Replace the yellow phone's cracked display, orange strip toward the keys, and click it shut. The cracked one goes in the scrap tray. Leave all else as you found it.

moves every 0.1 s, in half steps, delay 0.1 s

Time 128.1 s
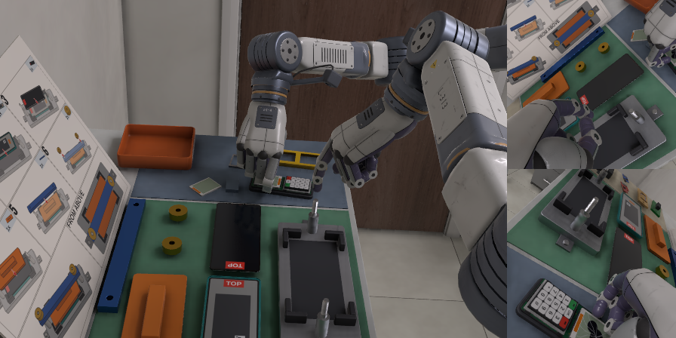C533 R516657480500600500486500401017t517524606i518568608m506544572r490540563l479540557e580628549 L545623431519598500598481498000t533422595i529390621m505460564r490462559l478462554e562584348

R491468504500504500500m500500497l500500498
R467462515500516500500i501490496m500500497r500500497l500501498
R438468528500530500500
R407480541500542500500t500509497i501491496m500500497r500501497l500501498
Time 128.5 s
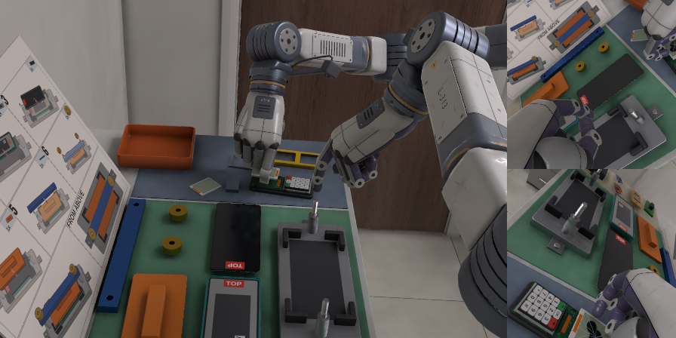C533 R512651482500600500479500402017t517524607i518568608m506544567r490540560l479540554e578625549 L545623431519598500598481498000t533422595i529390621m505460564r490462559l478462554e562584348

R387492550500552500500t500508497m500500497l500501498
R377498554501556502500m500500497r499501498l500501498e470470476
R377502554501558502500i501492497m500501498r499501498l500501498
R377500554501556502500
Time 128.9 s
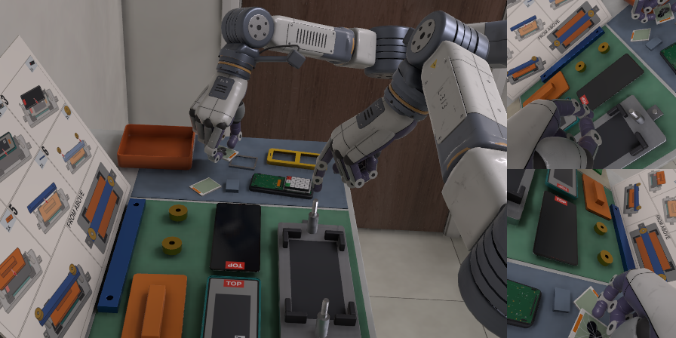C533 R489650492501600500447500415017t517524607i517568608m506544564r490541557l478541552e571620544 L545623431519598500598481498000t533422595i529390621m505460564r490462559l478462554e562584348

R383502552501554502500t500507497m500501499r500501499
R408504543503544501500r500502499
R437510530503532501500
R469508514
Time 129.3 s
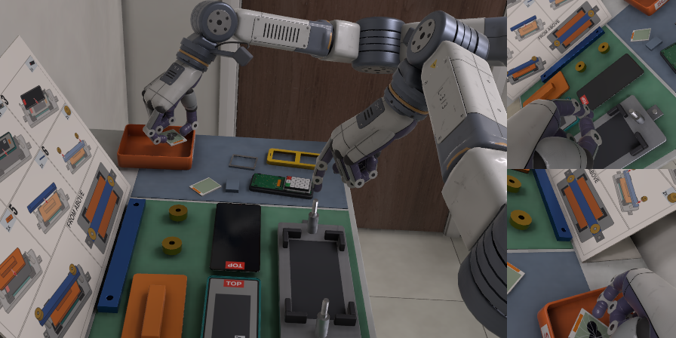C533 R470650501501600499423500436018t517524607i517568608m506545563r490542556l478542551e565615536 L545623431519598500598481498000t533422595i529390621m505460564r490462559l478462554e562584348

R487504506502506504500
hold
Rt499507497
hold
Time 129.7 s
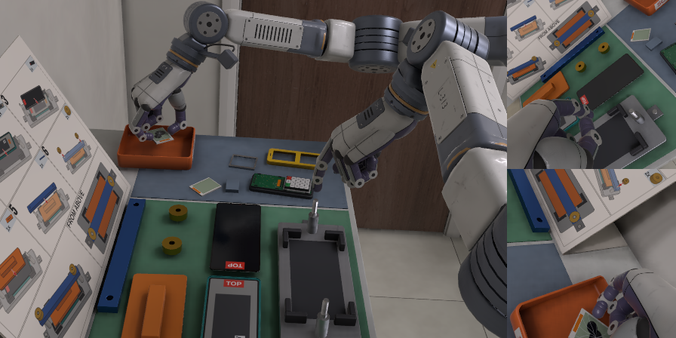C533 R466651503500600500419500441018t517524607i517568608m506545563r490543556l478542551e564613533 L545623431519598500598481498000t533422595i529390621m505460564r490462559l478462554e562584348

R500508500
R500518500
R500528500
R500532500
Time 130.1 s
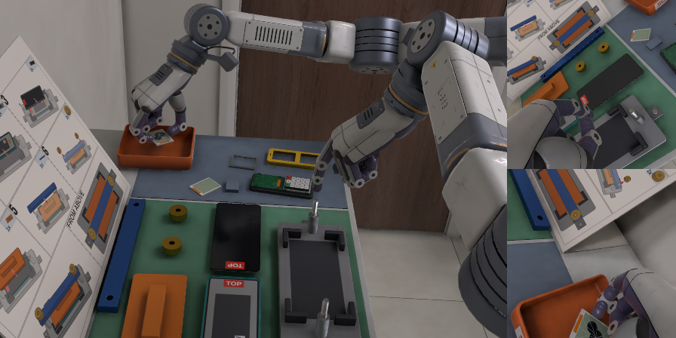C533 R466652503500600500419500441018t517524607i517568608m506545563r490543556l478542551e564614533 L545623431519598500598481498000t533422595i529390621m505460564r490462559l478462554e562584348

R500528500
R499518498
R499510498
hold
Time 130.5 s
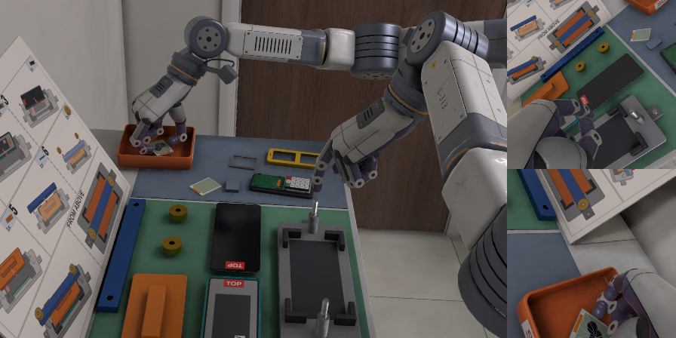C533 R466658503500600500419500441018t517524607i517568608m506545563r490543556l478542551e564617532 L545623431519598500598481498000t533422595i529390621m505460564r490462559l478462554e562584348

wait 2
Rt500503499i501496499
Rt501500500i500499500
Rt500498500i500502500
Rt499495501i499505500
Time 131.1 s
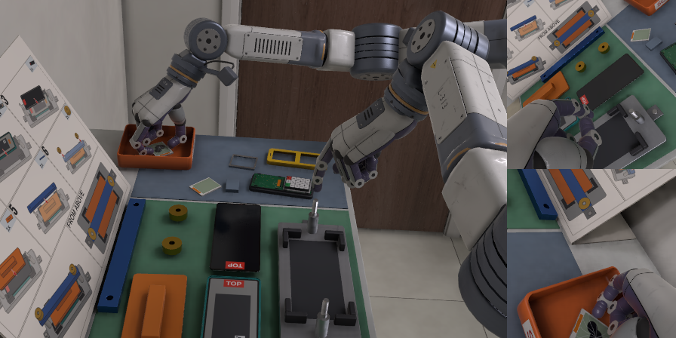C533 R466658503500600500419500441018t517524607i517568609m506545563r490543556l478542551e564617532 L545623431519598500598481498000t533422595i529390621m505460564r490462559l478462554e562584348

Rt499495500i499506500m500500501
Rt499498499m500499505r500499502l500499501
Rt500500499i500501499m500498507r500498506l501498505
Rm500498508r500498504l500498504
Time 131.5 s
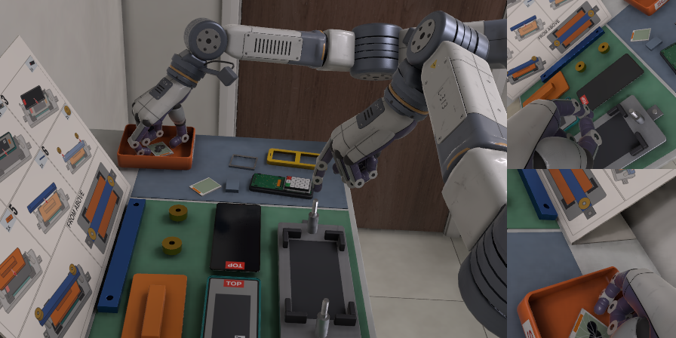C533 R466658503500600500419500441025t516519607i516574608m506544566r490543557l478541551e564617532 L545623431519598500598481498000t533422595i529390621m505460564r490462559l478462554e562584348

R500490500m500500506r500498506l501498506
R500474500m500501504r500499505
R504462498500504500500t500501500r500499505l501500504
R508462492500512500500r500500502l500500502
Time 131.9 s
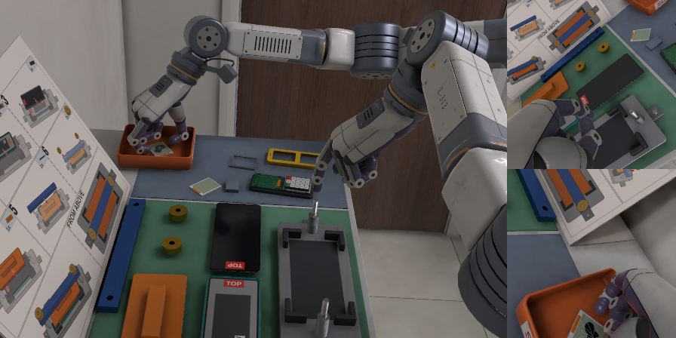C533 R466655503500600500419500442024t516520607i516573608m506544573r490540564l479539558e564615533 L545623431519598500598481498000t533422595i529390621m505460564r490462559l478462554e562584348

R518474481500532500500m500500501r500500501
R530488465500556500500
R541500454499574498500
R546500445500584500500
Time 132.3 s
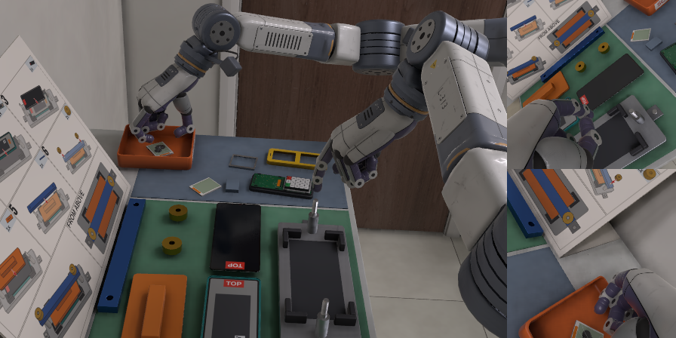C533 R471651498500600500406500465023t516520607i516573608m506544574r490540566l478539559e568618538 L545623431519598500598481498000t533422595i529390621m505460564r490462559l478462554e562584348

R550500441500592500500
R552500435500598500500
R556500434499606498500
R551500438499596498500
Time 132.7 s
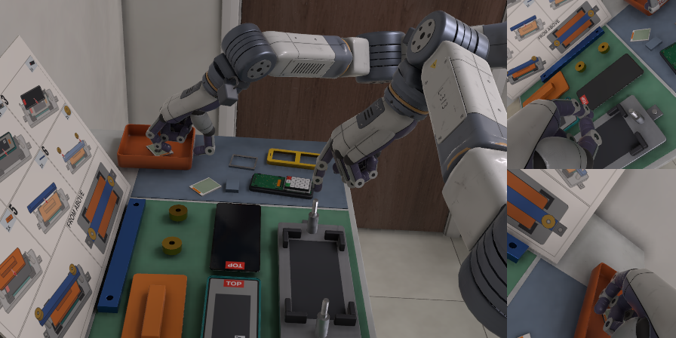C533 R481651486500600500404500528023t516520607i516573608m506544574r490540566l478539559e565622530 L545623431519598500598481498000t533422595i529390621m505460564r490462559l478462554e562584348

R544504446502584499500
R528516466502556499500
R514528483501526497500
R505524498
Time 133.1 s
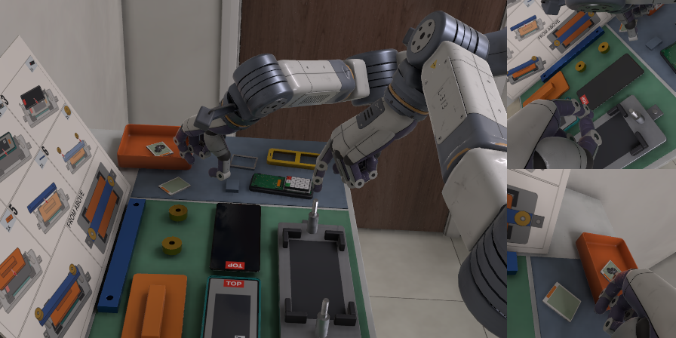C533 R488652477499600500429499570023t516520607i516573608m506544574r490540566l478539559e563625518 L545623431519598500598481498000t533422595i529390621m505460564r490462559l478462554e562584348

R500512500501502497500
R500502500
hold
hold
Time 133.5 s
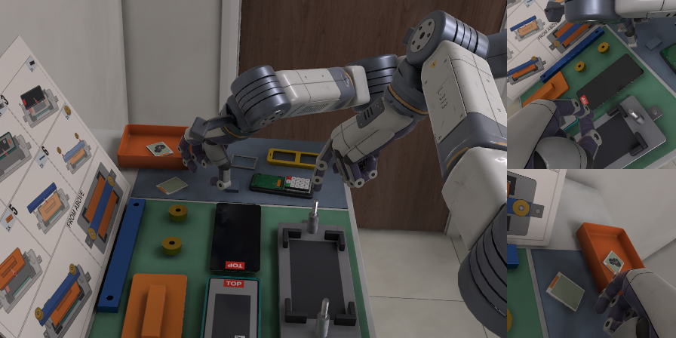C533 R488655477500600500430500572023t516520607i516573608m506544574r490540566l478539559e563625517 L545623431519598500598481498000t533422595i529390621m505460564r490462559l478462554e562584348

R498492501500496500500t499494501i499506501
R496484500500486500500
R488484499500460500500
R481494497500432500500e510492552
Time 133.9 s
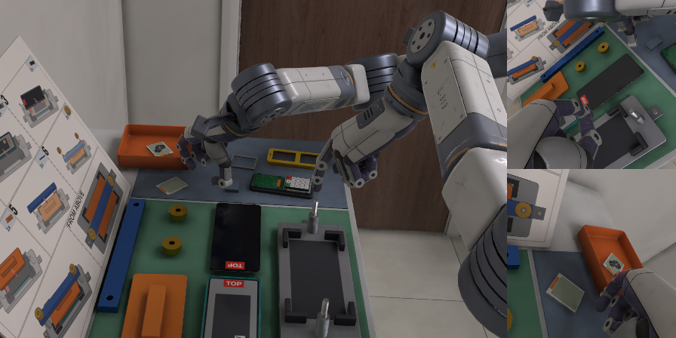C533 R488653477500600500428500569029t516516607i516578608m506544574r490540566l478539559e562625518 L545623431519598500598481498000t533422595i529390621m505460564r490462559l478462554e562584348

R473500499499412498500e515490563
R471500498497400499500e517490563
R470500496498394501500
R470498496498392501500
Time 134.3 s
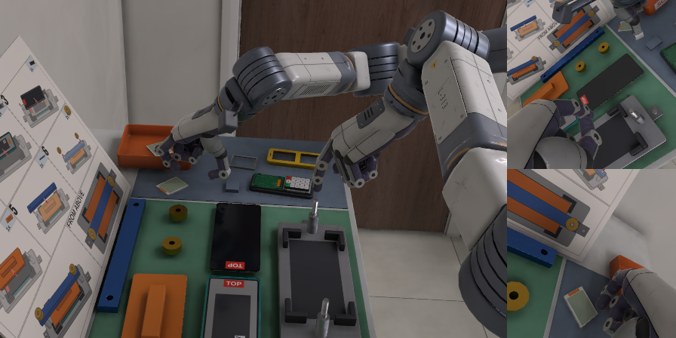C533 R483653476501600501402501521032t515515608i516579609m506544574r490540566l478539559e565623528 L545623431519598500598481498000t533422595i529390621m505460564r490462559l478462554e562584348

R468498497498396501500
R470498496496402502500e490476498
R474508496496420502500e487478486
R481514497496440502500
